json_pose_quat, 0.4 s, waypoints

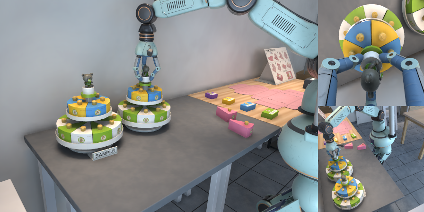R 541 341 218, -1 0 -100, 87 50 -1, 32, tips 0 -24 146, 22 12 146, -20 12 146. Base. Camera -231 986 455, 68 -65 -34, -67 -74 5
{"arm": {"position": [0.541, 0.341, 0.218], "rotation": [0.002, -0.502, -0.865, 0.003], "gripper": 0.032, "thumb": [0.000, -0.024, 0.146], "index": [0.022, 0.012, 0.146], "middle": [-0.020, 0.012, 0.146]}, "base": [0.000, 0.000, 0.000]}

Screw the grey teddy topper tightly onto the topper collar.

{"arm": {"position": [0.539, 0.343, 0.217], "rotation": [0.001, -0.848, -0.531, 0.002], "gripper": 0.017, "thumb": [0.000, -0.013, 0.141], "index": [0.005, 0.004, 0.138], "middle": [-0.004, 0.004, 0.139]}}
